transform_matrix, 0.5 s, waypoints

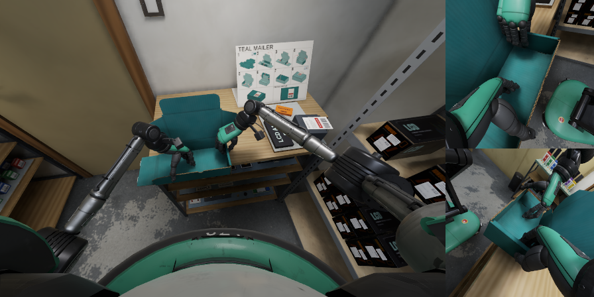R 470 -22 863, 1 -4 -100, -24 97 -4, 4, tips 16 44 122, 22 63 125, 4 62 125, -12 61 121, -28 59 109. L 372 154 865, -47 -2 -88, -78 48 40, 96, tips 16 9 123, 21 -105 124, 4 -106 125, -12 -107 122, -28 -104 102. Base. Head 0 53. Camera 85 -1 1409, 59 0 -81, 0 -100 0
right matrix: -0.971 -0.238 0.010 0.470 -0.238 0.970 -0.040 -0.022 0.000 -0.041 -0.999 0.863; gripper: 0.004; thumb: 0.016 0.044 0.122; index: 0.022 0.063 0.125; middle: 0.004 0.062 0.125; ring: -0.012 0.061 0.121; little: -0.028 0.059 0.109
left matrix: -0.412 -0.783 -0.466 0.372 -0.879 0.477 -0.023 0.154 0.240 0.400 -0.884 0.865; gripper: 0.096; thumb: 0.016 0.009 0.123; index: 0.021 -0.105 0.124; middle: 0.004 -0.106 0.125; ring: -0.012 -0.107 0.122; little: -0.028 -0.104 0.102
base: 0.000 0.000 0.000
head: -0.001 0.918

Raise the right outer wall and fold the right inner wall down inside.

right matrix: -0.972 -0.237 0.010 0.471 -0.237 0.971 -0.041 -0.022 0.000 -0.042 -0.999 0.864; gripper: 0.000; thumb: 0.019 0.067 0.109; index: 0.020 0.043 0.118; middle: 0.005 0.054 0.123; ring: -0.013 0.058 0.120; little: -0.028 0.058 0.109
left matrix: -0.349 -0.821 -0.452 0.362 -0.914 0.405 -0.029 0.151 0.207 0.403 -0.892 0.878; gripper: 0.089; thumb: 0.015 0.003 0.125; index: 0.021 -0.101 0.125; middle: 0.004 -0.101 0.125; ring: -0.013 -0.100 0.122; little: -0.028 -0.100 0.104
head: 0.001 0.917
